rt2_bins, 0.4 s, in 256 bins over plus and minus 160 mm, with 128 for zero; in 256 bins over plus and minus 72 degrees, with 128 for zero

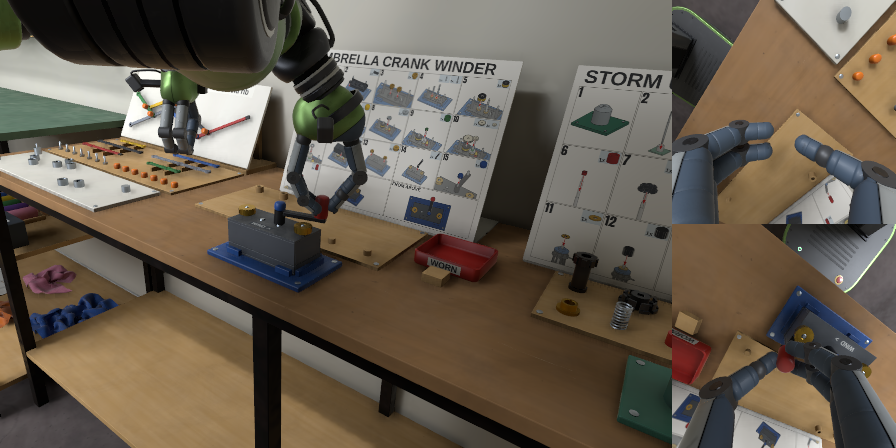R 431 -69 99, 2 4 -100, -61 80 2, 7, tips 0 -13 144, 12 10 145, -12 11 145. L 457 246 110, 0 1 -100, 83 55 1, 20, tips 0 19 130, 12 -18 130, -12 -18 130. Base. Camera -50 -405 302, 78 51 -37, 56 -82 5

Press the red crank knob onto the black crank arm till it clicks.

0 128 128 138 128 128 128 255 128 128 128 128 128 128 128 128 128 128 128 128 128 128 128 215 128 128 128 128 128 128 128 128 128 128 128 128
